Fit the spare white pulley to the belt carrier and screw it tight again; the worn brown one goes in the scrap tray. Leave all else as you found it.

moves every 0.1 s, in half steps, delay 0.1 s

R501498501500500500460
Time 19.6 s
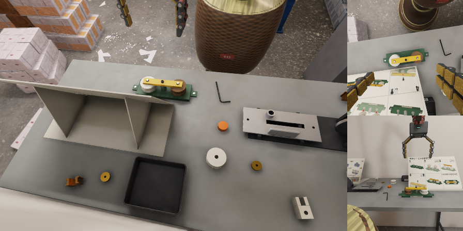C560 R483576362500600499596500471132e544452429

R501508499500526500460
R501526496500566500460
R501536496500592500500
R501534496500600500460
R503528497500604500460
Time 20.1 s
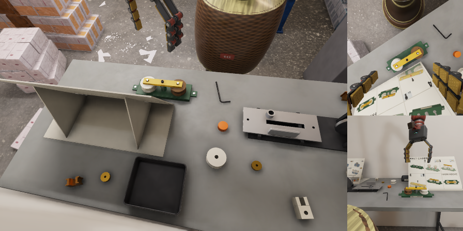C560 R483581361500600500576500435121e541453426

R501526499499606501460
R501526499499606501460
R501524499500604500460
R503524497500604500460
R501524499500604500460
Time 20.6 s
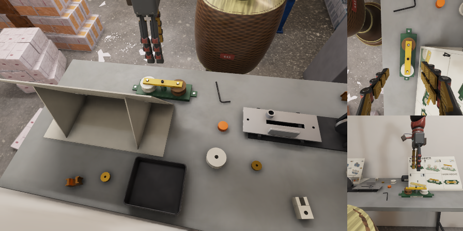C560 R483590359500600500480500402071e538455422

R503524500499606501460
R503524500499606501463
R503528500501606501500
R501530499500606500500
R501534499500602500500
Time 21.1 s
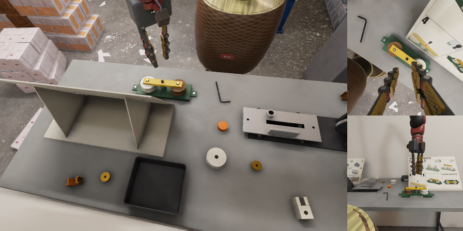C560 R483597359500600500411500454030e535458418

R503536500500596500500
R501526501501570501500
R501510501500534503500
R501498501499508501500
hold
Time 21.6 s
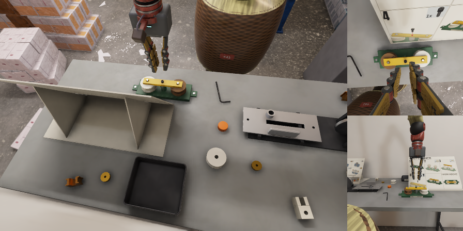C560 R483605358500600500402500522020e532461414

R501496501500500500497
R501510501500508500500
R501528501500520500500
R503542503500528500500
R501548501499530501500
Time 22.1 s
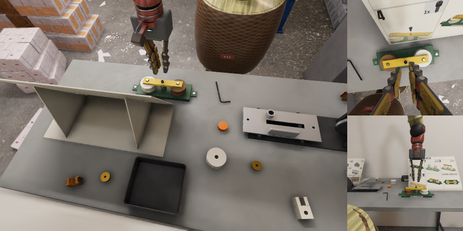C560 R483609358500600500405500531017e531462413

R501544501499524501500
R503538503
R503528503
R501520501
R501510501
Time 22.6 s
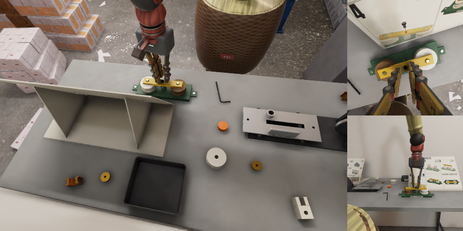C560 R483620358500600500410500544017e526467408

hold
R501500501500500500491
R501500501500500500483
hold
hold
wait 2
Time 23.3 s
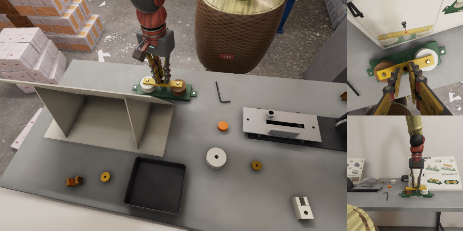C560 R483621358500600500410500544016e526468407

hold
hold
hold
hold
R500498503500452500500
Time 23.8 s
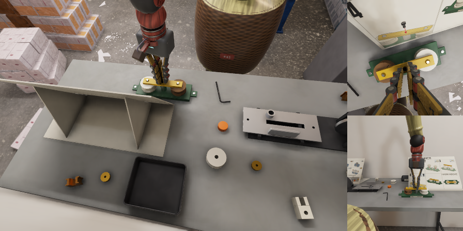C560 R483621358500600500410500544009e526468407

R497498503500402500500
R497498503499380499500
R496498501499380499500
R497498500500380500500
R497498500500380500500
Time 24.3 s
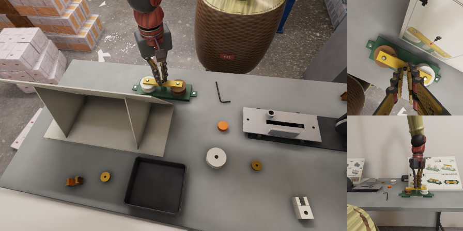C560 R482621358500600499410500457008e525469407

R497498497500380500500
R500498497500380500500
R501496496500378500500
R501496496499378499500
R504498496499380499500
